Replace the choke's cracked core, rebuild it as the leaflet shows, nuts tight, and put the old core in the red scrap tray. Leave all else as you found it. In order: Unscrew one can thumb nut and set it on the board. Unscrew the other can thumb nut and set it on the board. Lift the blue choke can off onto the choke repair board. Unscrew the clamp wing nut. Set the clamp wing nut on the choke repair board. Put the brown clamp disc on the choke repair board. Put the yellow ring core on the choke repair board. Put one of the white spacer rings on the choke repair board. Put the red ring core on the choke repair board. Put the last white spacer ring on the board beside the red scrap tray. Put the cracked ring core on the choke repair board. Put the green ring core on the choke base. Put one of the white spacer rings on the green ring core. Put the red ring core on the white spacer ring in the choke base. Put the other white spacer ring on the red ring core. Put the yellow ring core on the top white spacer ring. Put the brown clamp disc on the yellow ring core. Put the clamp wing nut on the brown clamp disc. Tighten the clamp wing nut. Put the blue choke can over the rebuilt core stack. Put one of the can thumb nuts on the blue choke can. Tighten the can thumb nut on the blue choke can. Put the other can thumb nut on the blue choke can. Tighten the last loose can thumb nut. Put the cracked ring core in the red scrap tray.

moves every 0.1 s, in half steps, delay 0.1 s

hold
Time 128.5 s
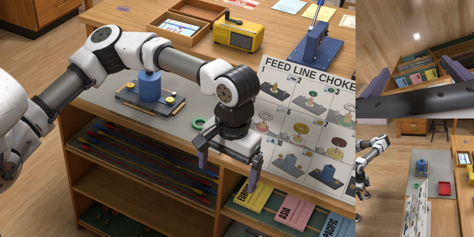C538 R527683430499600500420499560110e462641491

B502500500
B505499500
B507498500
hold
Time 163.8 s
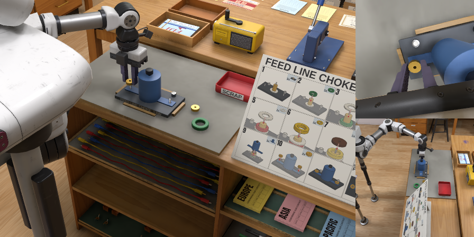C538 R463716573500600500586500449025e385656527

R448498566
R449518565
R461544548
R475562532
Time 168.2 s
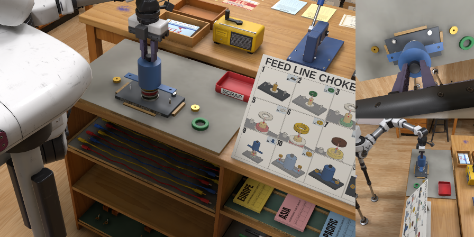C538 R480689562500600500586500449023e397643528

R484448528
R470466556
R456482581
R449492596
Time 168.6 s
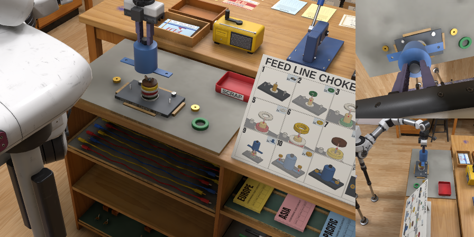C538 R475679572500600499586499449023e398639527

R443498602
R442500603
R442500603
R443504602
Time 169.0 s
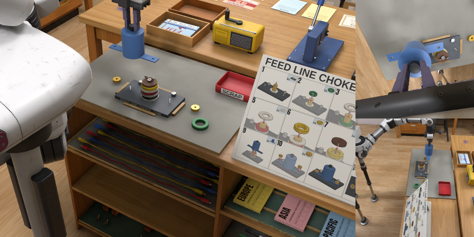C538 R464679593501600499586499449023e402642529

R447516597
R451536590503500503500
R461562569
R474584549
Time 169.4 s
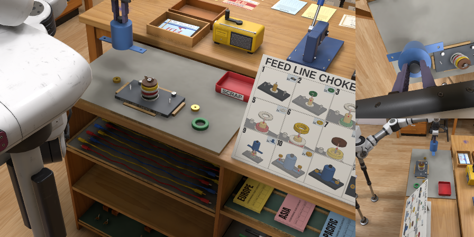C538 R454686610500600500586500449023e411647533

R485598527
R495594512
R499574502
R501548498500500500517
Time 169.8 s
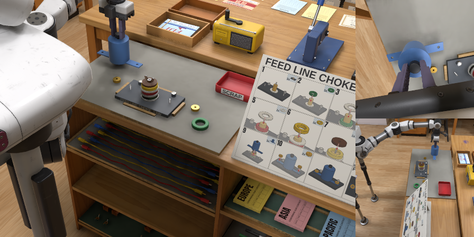C538 R452704614500600500586500449023e408656535

R500524500
R498510499
R500502500
hold
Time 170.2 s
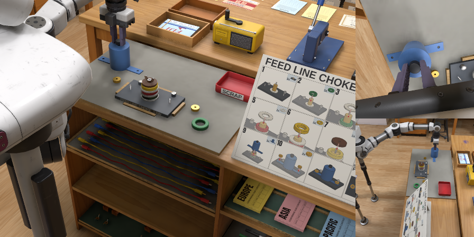C538 R452707614500600500586500449036e407658535

hold
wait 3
R501478498500502500494
R504458493500510500500
R516452469500530500500
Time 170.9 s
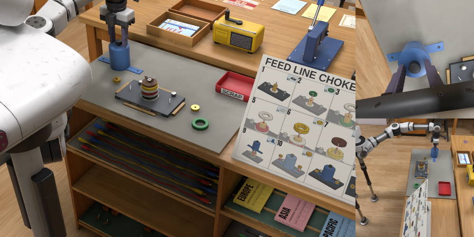C538 R452705613500600500586500448040e408656535

R530466444500550500500
R544482422500568500500
R552492407498578499500
R555498400498584499500
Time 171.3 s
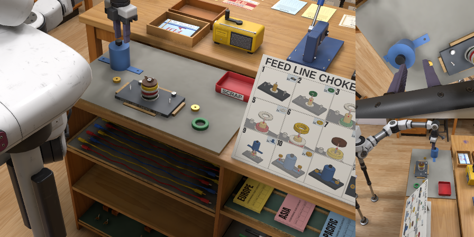C538 R459699601500600501561501421034e400652532

R557500398498586499500
R557500398497586500500
R557500398499586502500e489512498
R555504400500584500500e496514502
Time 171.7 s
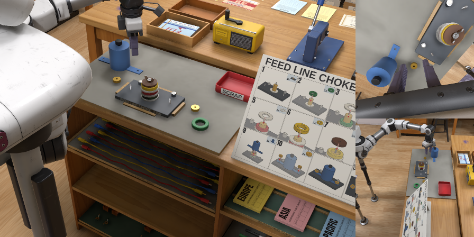C538 R470699581500600500506500400034e395653530

R553508406498580499500
R541514425497566500500
R529520448497548500500
R514516475500526500500
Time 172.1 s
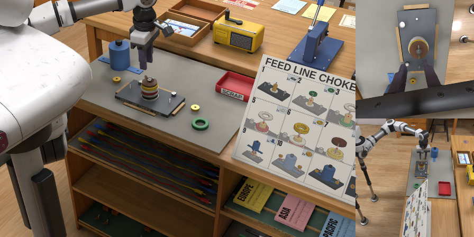C538 R479701564500600501456500410034e395655531

R505508491
hold
hold
R501520498
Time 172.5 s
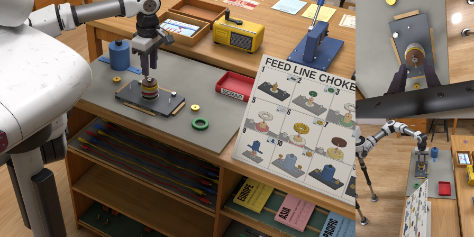C538 R480702562500600501449501414034e395656531

R501536498
R500542500
R499534502500502500466
R500522500
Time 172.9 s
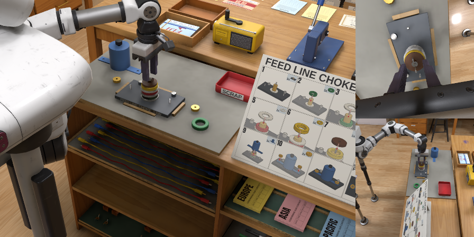C538 R480709562500600501450500414034e395659532

R500512500
R500502500
hold
hold
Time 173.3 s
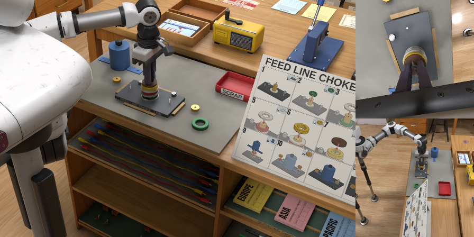C538 R480711562500600500449501414013e395660532

hold
hold
R498498499500450500500
R498498499498402499500
R498498499497376500500
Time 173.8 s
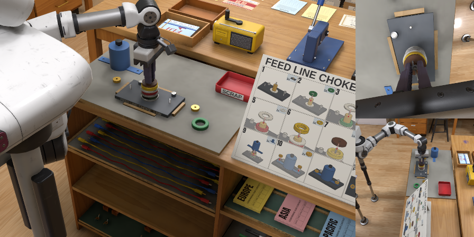C538 R480711562500600501478501402013e395659532

R498500499497382500521
R498500499499422502500
R498500496500466500500
hold
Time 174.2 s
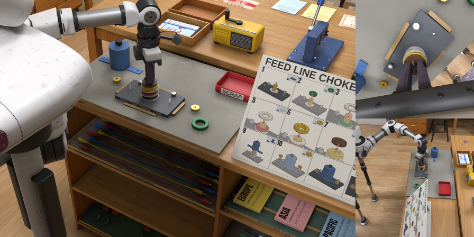C538 R480711562500600501533500406017e395656531

hold
hold
hold
R503500497
R502500491
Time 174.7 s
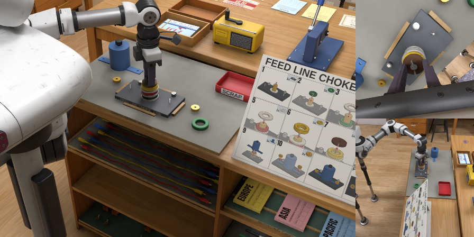C538 R480711562500600500533500406034e395656531

R488498487
R473498485
R477498475
R492500464
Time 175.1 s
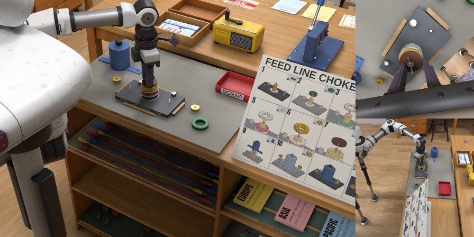C538 R477711559500600501533501406034e391656529

R508500460
R524500463
R550500485
R565500511
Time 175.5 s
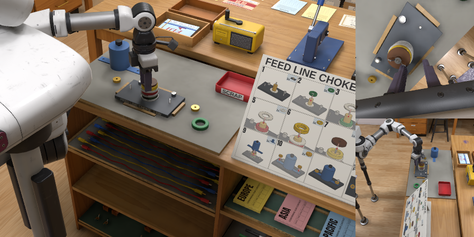C538 R480711552500600501534501406034e393655530

R549500532
R521500540
R490500542
R474500536
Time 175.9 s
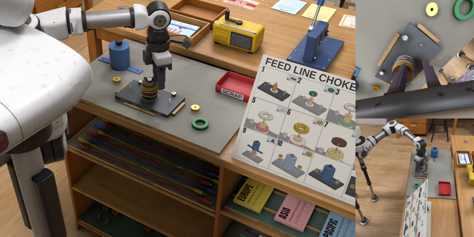C538 R487711558500600500533500406033e400655533

R453500515500500500500
R437500490
R450500470
R477498459
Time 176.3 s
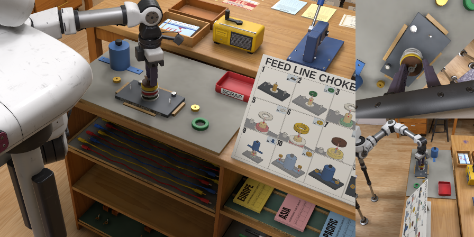C538 R478711560500600500534500406034e391655529

R507498458
R526500464
R549500487
R563500510
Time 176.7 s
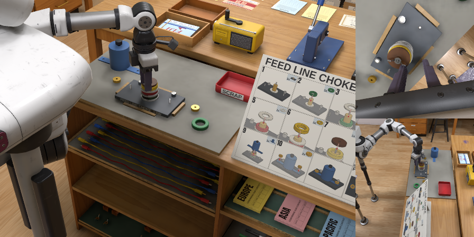C538 R480710552500600500534500406034e393654530

R548500531
R521500540
R493500542
R474500536
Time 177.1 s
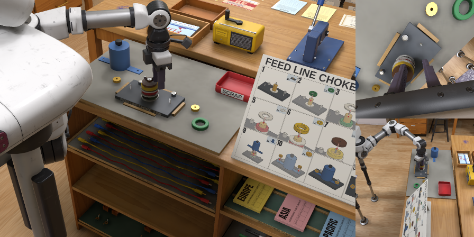C538 R487710558500600500534500406033e400655533

R453500515e455508488
R437500490
R450500470
R477500459
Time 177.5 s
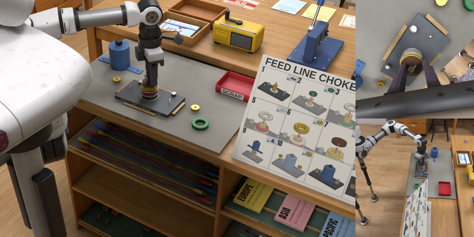C538 R478710560500600500533500406034e391656529

R507500458
R525500466
R547498485
R563498510
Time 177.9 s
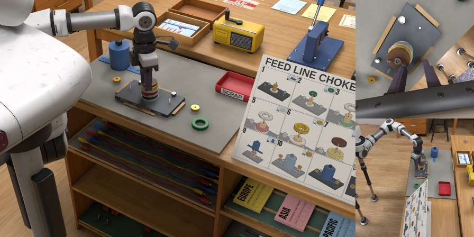C538 R480710553500600500534500406034e393655530

R549500532
R523500541
R492500543
R476500534
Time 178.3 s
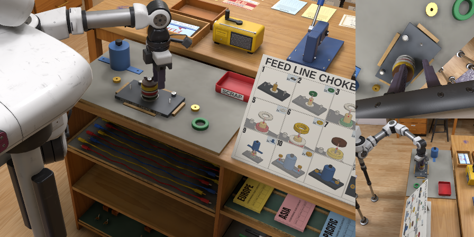C538 R487710558500600500534500406033e400655533

R451500513
R435500489
R448500468
R477498459
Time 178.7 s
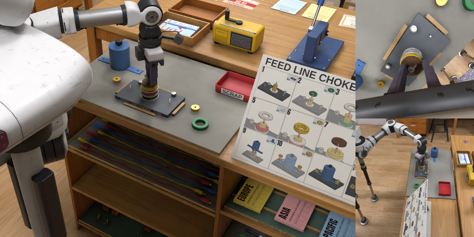C538 R478710559500600500533500406034e391655529

R507498458
R525500466
R549500487
R563500510
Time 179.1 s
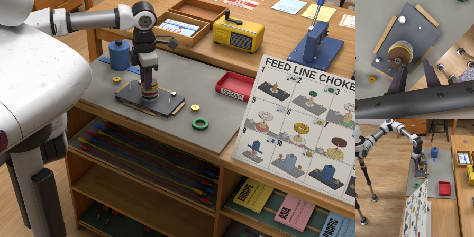C538 R480710553500600500534500406034e393654530

R550500530
R523500541
R493500542
R477500536
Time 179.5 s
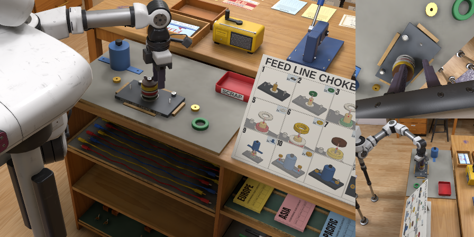C538 R487710558500600500534500406033e400655533

R467500519
R462500504501508498500
R473500500502548501500
R483500507502584501466
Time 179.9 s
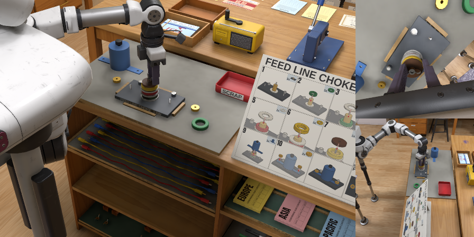C538 R482710561501600500529500404034e395656531

R495500506502572501500
R497500503500532500500
hold
hold
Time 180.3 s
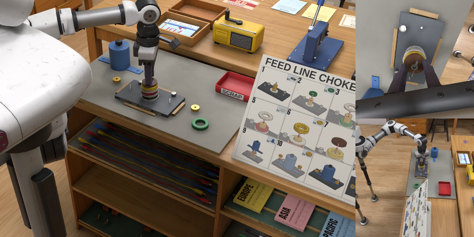C538 R480710562500600500490500400025e395657531

hold
hold
hold
R500502497500492500500
R500500497500452500500
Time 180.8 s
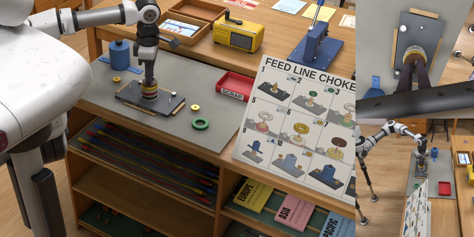C538 R480710562500600500491500400012e395657531

R500500497497406500500
R500500497497380500500e504486498
R500500497498374499500
R500500497498374499500
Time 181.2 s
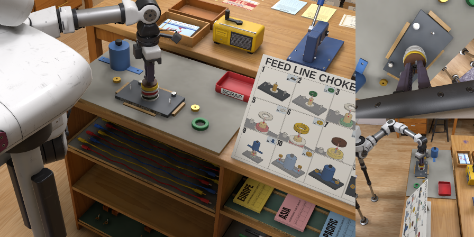C538 R480710563500600500551500414012e395654531

R500498497498374499500
R501496498497374500500
R501496498498382499500
R503496497498422499500
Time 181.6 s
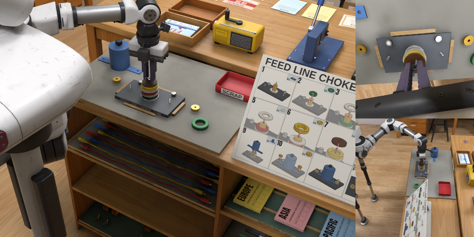C538 R480709563500600500599500483012e395648529

R501498496500466500500
hold
hold
R494480500498504499500
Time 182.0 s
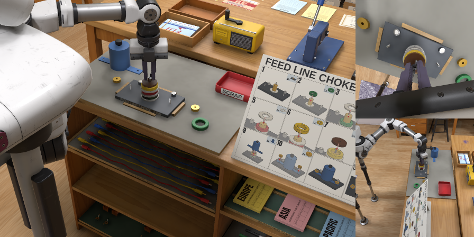C538 R480709562500600501600500508012e396647529

R482464503498508499500
R451462511500516500500
R422476520500526500500
R398490526500532500500
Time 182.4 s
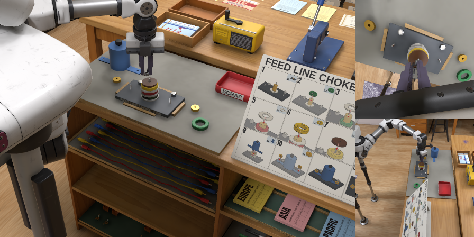C538 R474703564500600501600500500012e389646525

R391498528500534500500
R391514528499534502500
R400530527499534502500
R419556520502532501500
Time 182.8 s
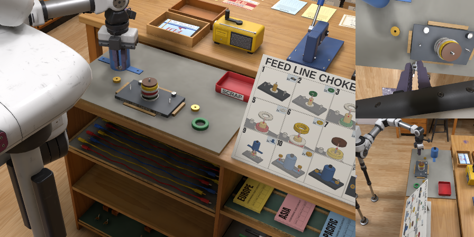C538 R452704569500600500597500476012e375650519

R442578515502532501500
R468592509500530500500e476560497
R486590504500528500500
R497572500502520501500
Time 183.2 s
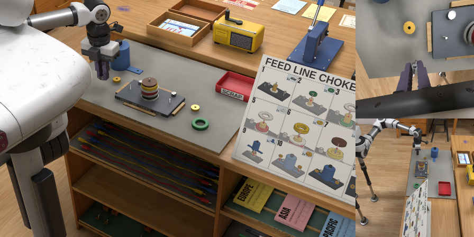C538 R442720572501600500589499455012e369660517

R500548500502510501520
R500524500
R500510500
R500502500
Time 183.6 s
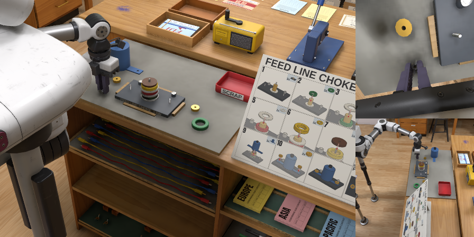C538 R442729572500600500586500449013e369663518

hold
hold
hold
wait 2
R500470500500500500532
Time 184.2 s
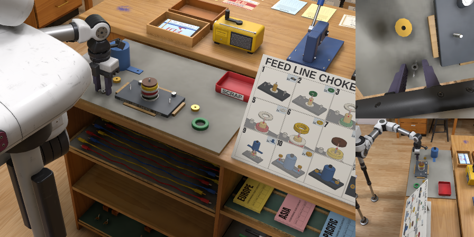C538 R442729572500600500586500449032e369664518

R503438500
R510412498
R521406494
R543414490
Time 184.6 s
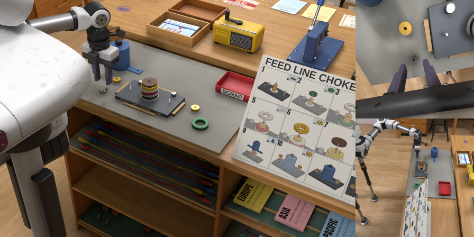C538 R444714571500600500586500449049e370656517

R565432483
R588460478
R600482476
R606498473
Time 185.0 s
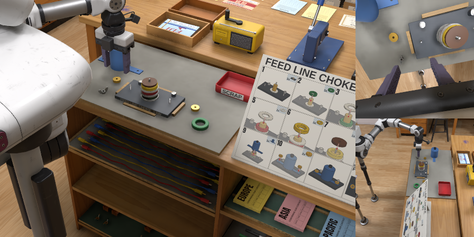C538 R460704567500600500586500449064e381650523

R603506473
R589516477
R571528482
R542536489
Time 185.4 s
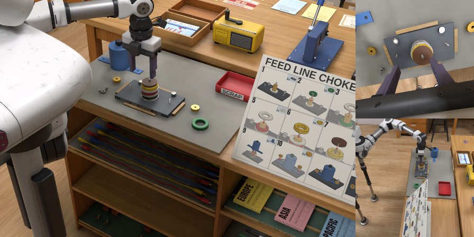C538 R478707563500600500586501449064e394650529

R518538494498500499470
R503526500
R500514500
hold
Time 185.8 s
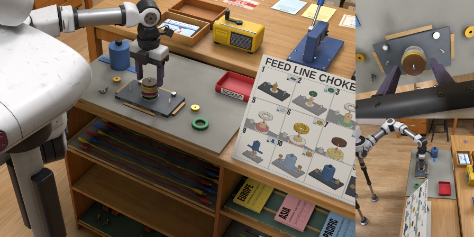C538 R480712562500600500586500449054e395653530

hold
hold
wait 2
R500476500
R500454503
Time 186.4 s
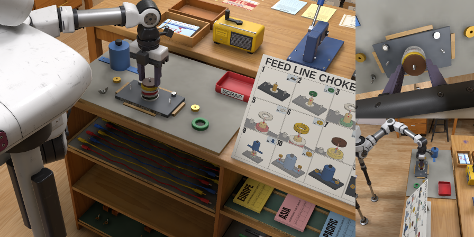C538 R480712562500600500586500449046e395652530

R501448520
R505462544
R507480575
R507492596
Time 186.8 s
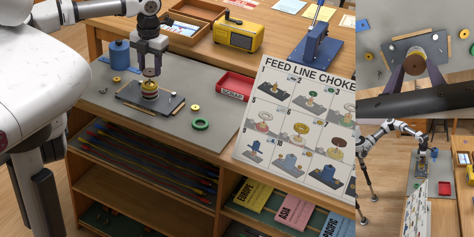C538 R481703568500600499586499449046e399649531

R506512600
R506534590503500500500
R505562568
R503584548
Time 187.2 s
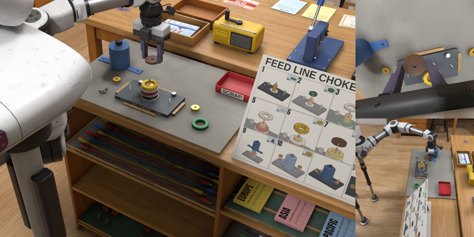C538 R482707587500600499586499449046e409655535

R502592525
R501588511502500501500
R499566502
R500546500500500500518
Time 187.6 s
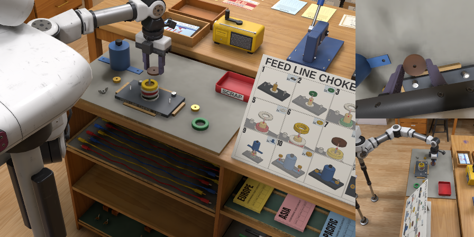C538 R482724591500600500586500449046e410663536

R500524500
R500512500
hold
hold
